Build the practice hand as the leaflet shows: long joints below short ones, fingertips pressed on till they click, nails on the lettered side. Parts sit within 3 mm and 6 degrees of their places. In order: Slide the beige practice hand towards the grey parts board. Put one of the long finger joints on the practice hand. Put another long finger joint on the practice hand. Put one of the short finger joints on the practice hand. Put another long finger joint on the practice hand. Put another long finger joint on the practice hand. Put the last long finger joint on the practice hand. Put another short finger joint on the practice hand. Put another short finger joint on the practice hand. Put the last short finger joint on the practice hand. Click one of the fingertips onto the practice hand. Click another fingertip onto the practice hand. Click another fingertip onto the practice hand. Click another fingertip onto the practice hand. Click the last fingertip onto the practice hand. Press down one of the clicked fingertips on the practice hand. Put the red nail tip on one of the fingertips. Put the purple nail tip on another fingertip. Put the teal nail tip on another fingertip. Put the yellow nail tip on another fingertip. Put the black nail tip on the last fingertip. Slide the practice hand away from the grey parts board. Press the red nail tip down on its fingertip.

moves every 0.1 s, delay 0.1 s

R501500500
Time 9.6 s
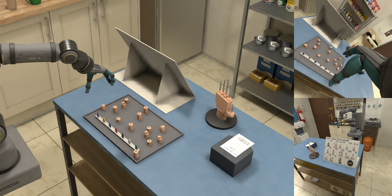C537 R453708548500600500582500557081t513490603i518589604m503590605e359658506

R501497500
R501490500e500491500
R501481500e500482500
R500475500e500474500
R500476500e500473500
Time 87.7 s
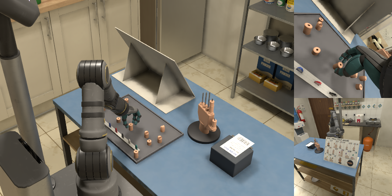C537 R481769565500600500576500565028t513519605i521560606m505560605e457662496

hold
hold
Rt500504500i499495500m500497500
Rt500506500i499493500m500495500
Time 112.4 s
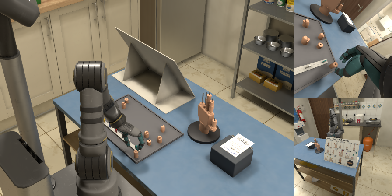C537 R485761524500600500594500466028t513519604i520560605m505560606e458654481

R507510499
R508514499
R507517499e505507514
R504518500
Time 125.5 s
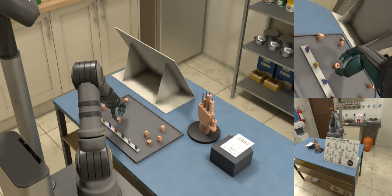C537 R466769578500600500550501587028t513519604i520560605m505559605e453665499

R501511500
hold
hold
hold
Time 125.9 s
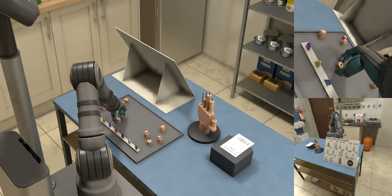C537 R466773578500600500550500587028t513519604i520560605m505559605e451667502

hold
Rt500502500i500497500m500497500
Rt500505500i500495500m500495500
Ri500495500m500495500
Ri500495500m500495500
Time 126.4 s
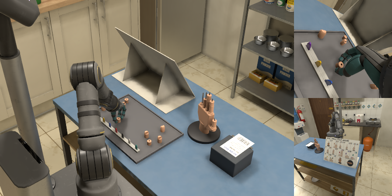C537 R466773578500600500550500587022t513522604i521557605m505556605e451667502

Rt500503500i500495500m500495500
Rt500503500i500495500m500495500
Rt500503500i499494500m500495500
Rt500499500i499494500m500499500
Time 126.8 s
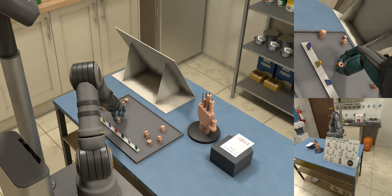C537 R466773578500600500550500587013t513525604i521551605m505551606e451667502

Ri500494500
Rt500504499i500499499m500497498
Rt501509498i499499499m500495498
Rt501507499i499501499m500497499
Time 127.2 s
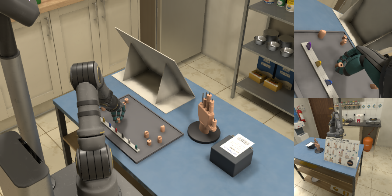C537 R466773578500600500550500587012t512524604i520547606m505550605e451667502

Ri500499499
R501495499i500498499
R501490499
R501480499m500496499
